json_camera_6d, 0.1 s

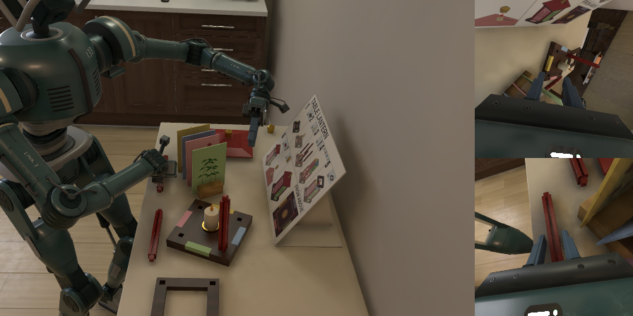R -247 51 1438, -5 19 98, 100 3 5, 31. L 44 -55 1351, -19 93 -31, -6 -33 -94, 36. Base. Camera 895, 5 -82 -57
{"right": {"position": [-0.247, 0.051, 1.438], "rotation": [0.020, -0.982, 0.186, 0.998, 0.029, 0.049], "gripper": 0.031}, "left": {"position": [0.044, -0.055, 1.351], "rotation": [0.979, 0.164, -0.119, -0.059, -0.330, -0.942], "gripper": 0.036}, "base": [0.000, 0.000, 0.000]}

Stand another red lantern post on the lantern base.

{"right": {"position": [-0.247, 0.050, 1.437], "rotation": [0.022, -0.982, 0.187, 0.998, 0.031, 0.046], "gripper": 0.000}, "left": {"position": [0.044, -0.055, 1.351], "rotation": [0.979, 0.164, -0.119, -0.059, -0.329, -0.942], "gripper": 0.036}, "base": [0.000, 0.000, 0.000]}
